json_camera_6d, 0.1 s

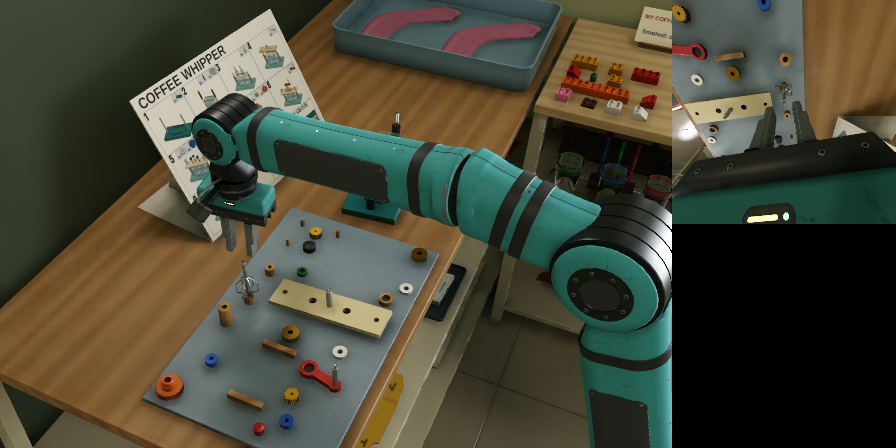R -152 34 1215, -1 75 67, -95 -22 23, 24. Camera 980, 1 -75 -67
{"arm": {"position": [-0.152, 0.034, 1.215], "rotation": [-0.319, 0.629, -0.709, -0.948, -0.218, 0.233], "gripper": 0.024}}

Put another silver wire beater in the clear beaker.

{"arm": {"position": [-0.152, 0.039, 1.221], "rotation": [-0.320, 0.628, -0.709, -0.948, -0.219, 0.233], "gripper": 0.024}}
